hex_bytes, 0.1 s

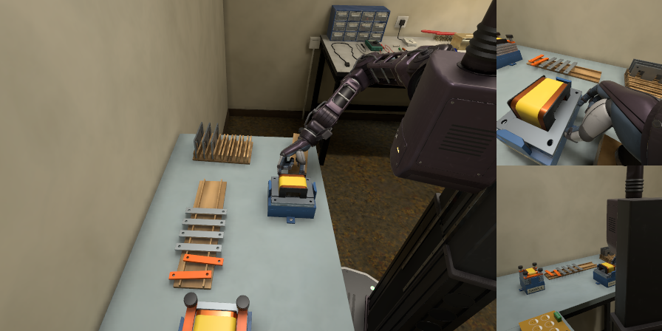R 134 594 633, -3 82 -57, -100 0 5, 30, tips 12 10 105, 13 69 105, 6 36 62, -8 33 55, -18 33 50. Base. Camera 662, 0 66 75, 100 -1 0

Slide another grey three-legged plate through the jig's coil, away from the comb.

7FA80A79F800800800A1C800800800800800800800800800800800800800800800800800800
